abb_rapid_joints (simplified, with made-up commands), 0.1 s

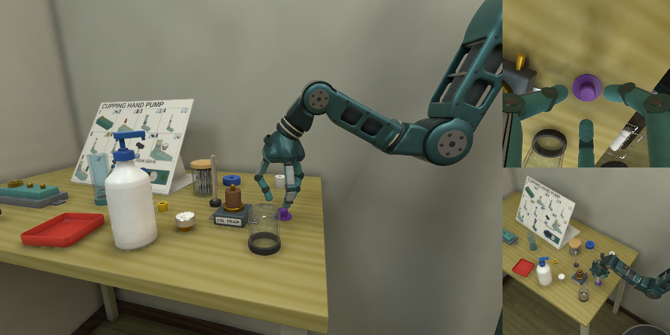R joints -18 13 106 -11 -80 -165, 489 114 51, 0 0 -100, -100 -3 0, 48, tips 0 -33 152, 28 16 152, -27 16 152. Torso joints 811. Base. Camera 348 629 261, 38 -89 -24, -92 -39 -2
MoveAbsJ [-18.3,12.8,105.6,-10.9,-79.8,-165.2], v10, fine, tool0;
g_MoveTo 47.6;
Set_thumb [0.0,-32.7,152.1];
Set_index [27.7,16.0,152.1];
Set_middle [-27.4,15.8,152.1];
Set_torso [811.1];
Set_base [0.0,0.0,0.0];

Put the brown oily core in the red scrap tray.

MoveAbsJ [-17.9,16.8,108.9,-9.9,-86.9,-165.8], v300, fine, tool0;
g_MoveTo 51.5;
Set_thumb [0.0,-34.2,151.9];
Set_index [29.4,17.4,152.8];
Set_middle [-29.3,17.5,152.0];
Set_base [-0.2,0.0,0.0];
